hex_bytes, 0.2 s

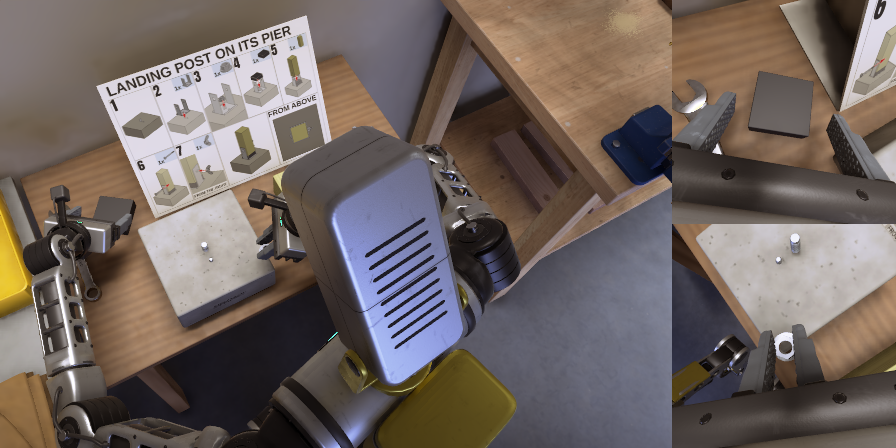R -55 1011 433, -49 87 -5, -10 0 100, 18. L -380 1085 521, 9 71 70, 99 0 -13, 89. Base. Camera 1914, 7 90 43, 100 -7 0

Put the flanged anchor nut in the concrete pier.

8167B49538417ED796FFF80080080080080080030E800800800
